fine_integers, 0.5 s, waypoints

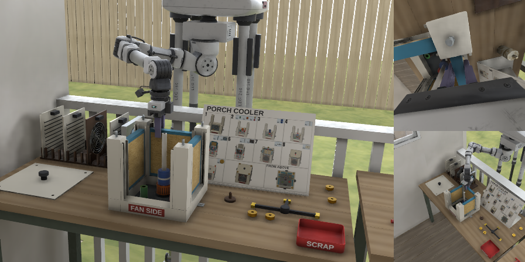R 744 -18 201, 0 0 -100, -100 0 0, 22. Base. Camera 2147 493 658, -93 -25 -29, -27 96 3
74391,-1770,20087,22199,-22214,2,2167,0,0,0

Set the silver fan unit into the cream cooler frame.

74368,-1754,20076,22204,-22224,-74,3667,6,2,1
